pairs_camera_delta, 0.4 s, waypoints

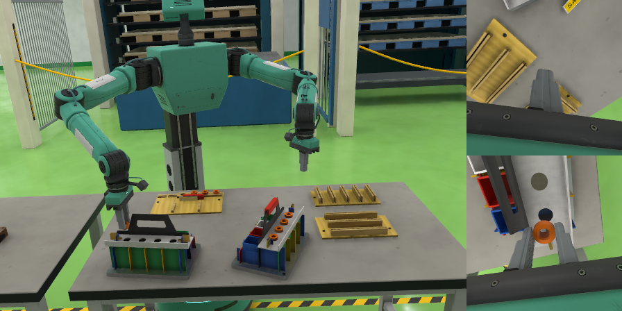R -355 218 1347, 5 93 35, -14 36 -92, 27. L 262 46 1540, 3 94 34, -55 -27 79, 0. Base. Camera 815, -5 -94 -34

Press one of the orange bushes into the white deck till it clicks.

R: position x=+2 y=+27 z=+10 rotation rx=-0.3 ry=-0.1 rz=+0.0 grip=-27 | L: position x=+0 y=+0 z=+1 | base forward=+0 left=+0 turn_left=+0.0
